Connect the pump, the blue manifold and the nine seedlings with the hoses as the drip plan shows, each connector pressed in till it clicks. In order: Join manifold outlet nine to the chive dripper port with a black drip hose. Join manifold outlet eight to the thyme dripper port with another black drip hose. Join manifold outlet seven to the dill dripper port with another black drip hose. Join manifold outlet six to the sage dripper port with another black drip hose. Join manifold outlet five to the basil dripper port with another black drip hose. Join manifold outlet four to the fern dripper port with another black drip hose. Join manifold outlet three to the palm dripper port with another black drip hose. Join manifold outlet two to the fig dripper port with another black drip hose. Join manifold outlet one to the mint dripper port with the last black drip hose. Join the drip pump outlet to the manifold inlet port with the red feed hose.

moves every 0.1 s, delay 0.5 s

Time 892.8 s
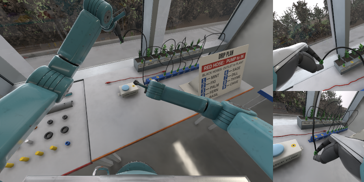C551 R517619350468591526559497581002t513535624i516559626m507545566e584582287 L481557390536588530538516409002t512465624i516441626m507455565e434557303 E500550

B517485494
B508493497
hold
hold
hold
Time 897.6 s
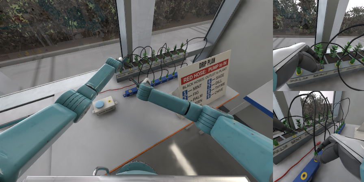C551 R505623366454573550573500568001t512535624i516559626m507545564e570588286 L488611404562569539552501415002t514465625i516442626m506455564e445576296 E500550

Rt502513496i502487496 Li503520492
Rt502515495i502485495
Rt502517494i502484494 L499505500
Rt502518494i503482493
Rt503521492i504479491 Lt502477492i504522491
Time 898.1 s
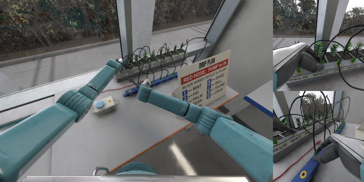C550 R505625366454573550573500568001t512535624i516559626m507545563e570589286 L488613404562568539552501415001t515465625i516442626m506455563e446576296 E500550

R500506500t503526489i504475488 L500509499t503473489i505526488
R500509501t504526489i502475488 L500513499
R501508502t504526489 L499513499t503473488i505527487
hold
R501504501 L500506500
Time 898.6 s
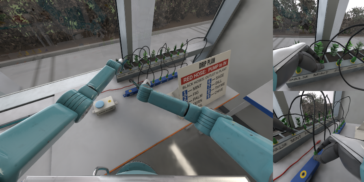C550 R505625366453573550573500568001t512536624i516558626m507545563e570589286 L488613404562568539552501415001t515465625i516443626m506455563e446576296 E500550

R501501501t505521492i502480492 L501502500
R501501502t502508498i501492498 L501501501t502480492i504521491m500500502
Rt501500500i501500500 Lt501494498i501506497m500503504
Rt500499500i501501500 Lt500504499i499495499m500501507
Rt500498499i501501499 Lt500506500i499493500
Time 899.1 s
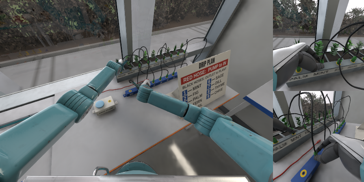C550 R505626366453573550573500568000t511536624i517557625m507545563e569589286 L488614404562568539552502415000t516464624i516442626m506455563e446576296 E500550

R500501500i501501499 L500501500t500506500i499493500m500500505
Rt500495500i500504500m500500501 Lm500500504
Rt503495501i499505500m500499505 Lt500501500i500499500m500499505
Rt503497501i498504500m500498507 L500500500500500500500m499499506
Rm499499507 Li500501500m499499505
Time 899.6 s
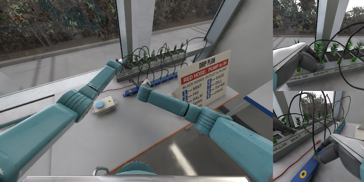C550 R505625366453573549573501568003t511534624i516559626m507545563e570589285 L488614404562569539552501415001t515466624i516441625m506458567e446576296 E500550

Rt502500500i499500500m499500503
Rm500500502 L500501500500500500500
Rm500500502
hold
Rm500500502
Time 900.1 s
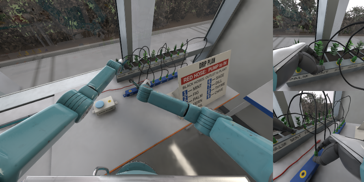C551 R505626366454574549573501568009t513529624i516564625m507543567e570589285 L488614404561569539553501415010t515471624i515435625m506457575e446576296 E500550

Rm500500502 Lm501500499
R501497500m500501502e502497503 L500496501
R502490501e505494504 L500488501m501500498
R503488501 L500486501m500500498
R502492501 L500492501m500500498
Lm500500498
